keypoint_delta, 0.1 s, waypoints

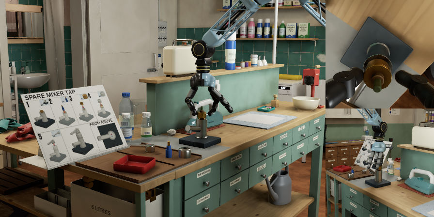R 180 334 1858, 0 100 0, 99 0 -11, 46, tips 0 -36 176, 30 125 157, 0 33 178, -30 124 157. Camera 482, 0 17 99, 100 0 0

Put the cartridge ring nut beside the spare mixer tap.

R500500501509500498491500501t500505500i500500500m500495500r500499500
